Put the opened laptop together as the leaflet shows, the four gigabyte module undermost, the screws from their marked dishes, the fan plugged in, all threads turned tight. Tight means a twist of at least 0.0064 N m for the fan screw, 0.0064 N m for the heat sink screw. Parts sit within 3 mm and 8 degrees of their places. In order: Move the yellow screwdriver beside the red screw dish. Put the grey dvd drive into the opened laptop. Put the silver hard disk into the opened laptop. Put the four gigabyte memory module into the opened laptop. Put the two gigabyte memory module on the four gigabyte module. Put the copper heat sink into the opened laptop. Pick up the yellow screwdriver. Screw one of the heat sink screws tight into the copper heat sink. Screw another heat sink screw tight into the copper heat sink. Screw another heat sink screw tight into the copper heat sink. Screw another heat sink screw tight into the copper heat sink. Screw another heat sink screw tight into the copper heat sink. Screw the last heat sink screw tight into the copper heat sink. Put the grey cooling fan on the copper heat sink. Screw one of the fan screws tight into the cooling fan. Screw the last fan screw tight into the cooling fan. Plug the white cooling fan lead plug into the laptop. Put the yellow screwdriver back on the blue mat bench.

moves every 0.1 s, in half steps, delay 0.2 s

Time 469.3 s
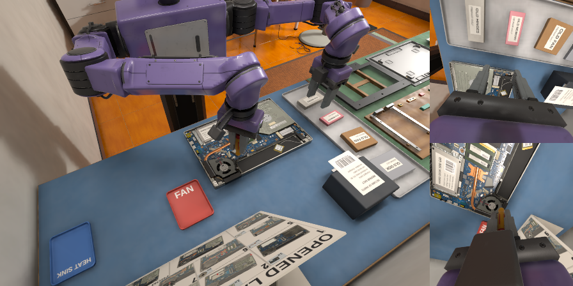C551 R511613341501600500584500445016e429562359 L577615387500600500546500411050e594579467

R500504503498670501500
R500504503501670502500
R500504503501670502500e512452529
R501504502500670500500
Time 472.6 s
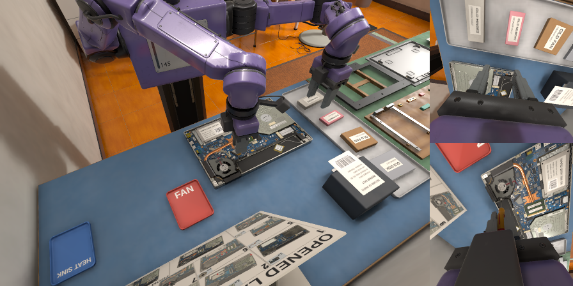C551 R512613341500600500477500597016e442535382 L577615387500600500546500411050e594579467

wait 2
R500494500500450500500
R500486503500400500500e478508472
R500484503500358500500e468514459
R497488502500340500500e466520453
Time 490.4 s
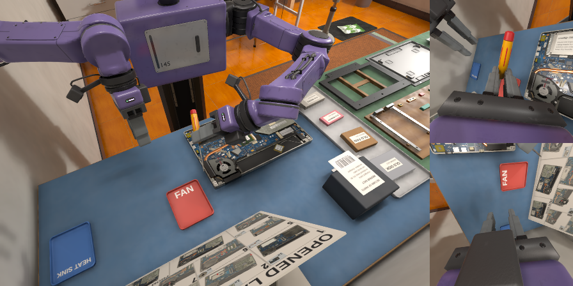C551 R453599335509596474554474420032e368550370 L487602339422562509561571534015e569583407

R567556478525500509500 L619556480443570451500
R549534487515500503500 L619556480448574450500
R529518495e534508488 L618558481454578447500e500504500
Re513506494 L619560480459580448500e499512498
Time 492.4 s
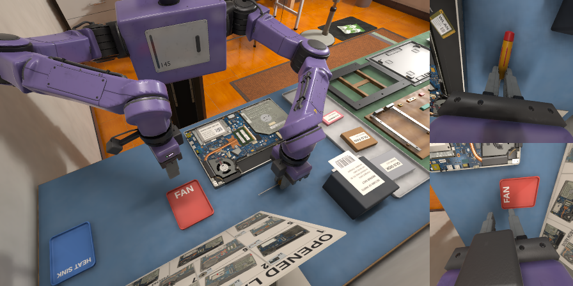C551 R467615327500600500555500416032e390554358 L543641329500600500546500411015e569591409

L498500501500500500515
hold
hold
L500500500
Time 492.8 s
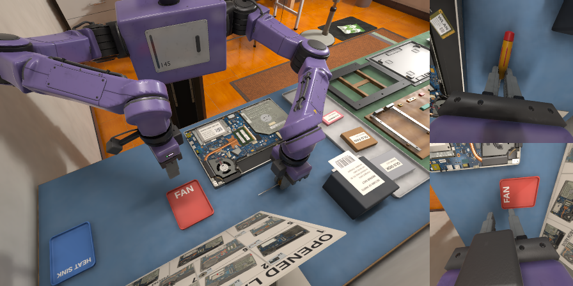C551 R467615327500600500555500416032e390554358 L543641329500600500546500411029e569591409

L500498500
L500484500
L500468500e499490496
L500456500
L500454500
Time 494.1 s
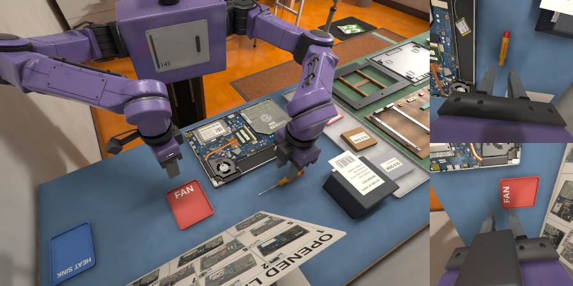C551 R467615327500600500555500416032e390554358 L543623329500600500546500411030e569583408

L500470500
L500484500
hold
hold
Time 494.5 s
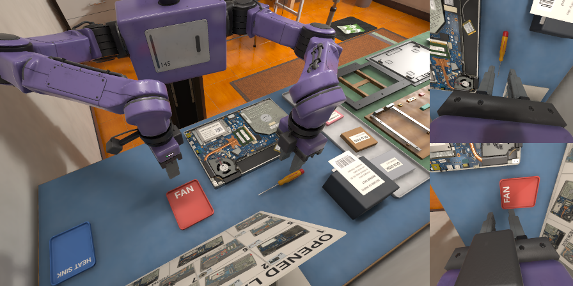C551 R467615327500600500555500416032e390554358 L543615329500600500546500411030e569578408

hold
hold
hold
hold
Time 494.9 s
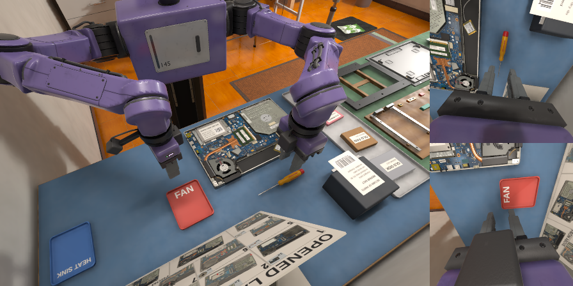C551 R467615327500600500555500416032e390554358 L543615329500600500546500411030e568577407

hold
hold
hold
hold
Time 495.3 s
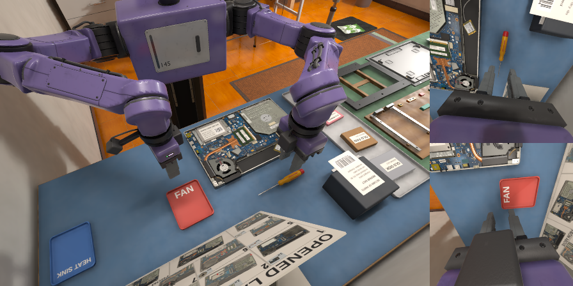C551 R467615327500600500555500416032e390554358 L543615329500600500546500411030e568577407

done
